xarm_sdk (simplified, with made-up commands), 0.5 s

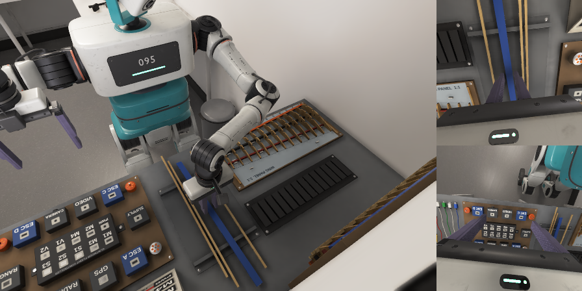R 270 -316 1052, 0 0 -100, 0 100 0, 128. L 498 20 842, 0 0 -100, 8 -100 0, 27. Base. Camera 799 -117 1535, -56 30 -77, 47 88 1
right.set_servo_cartesian([269.6, -315.8, 1051.5, 180.0, 0.0, 180.0])
right.set_gripper_position(850)
left.set_servo_cartesian([498.2, 19.7, 841.8, 179.8, -0.1, 4.9])
left.set_gripper_position(178)
base.move(0.0, 0.0, 0.0)

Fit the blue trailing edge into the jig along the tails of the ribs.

left.set_servo_cartesian([498.4, 19.6, 830.3, 179.7, -0.1, 4.9])
left.set_gripper_position(0)
base.move(0.1, 0.0, 0.0)
